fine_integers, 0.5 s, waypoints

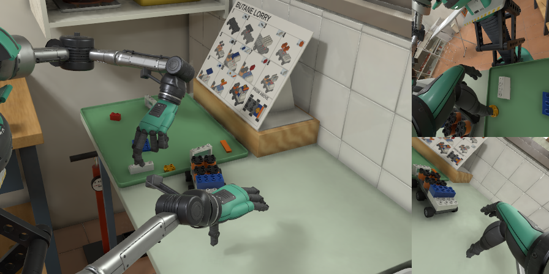R 567 -95 65, 26 29 -92, 77 52 38, 96, tips 15 -12 123, 21 106 124, 4 106 125, -13 107 122, -28 104 102. L 415 181 76, 1 0 -100, 69 72 0, 85, tips 15 3 125, 23 -97 126, 7 -97 125, -10 -40 66, -22 -39 60. Base. Camera 391 -802 674, 14 86 -49, 99 -16 1
56710,-9514,6472,13787,26449,5814,9600,1496,-1205,12306,2111,10567,12423,397,10635,12532,-1253,10672,12162,-2814,10438,10222,41505,18058,7614,11659,29095,2,8478,1534,303,12464,2345,-9667,12558,662,-9682,12502,-975,-4048,6619,-2150,-3937,5955,0,0,0

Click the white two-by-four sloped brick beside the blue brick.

56708,-9524,6455,13788,26450,5813,9600,1492,-1201,12307,2112,10562,12425,393,10631,12533,-1256,10666,12163,-2816,10434,10224,38469,20986,5100,19114,24913,62,8475,1540,316,12458,2386,-9688,12549,656,-9750,12493,-975,-4054,6573,-2128,-3941,5965,-2,-2,0
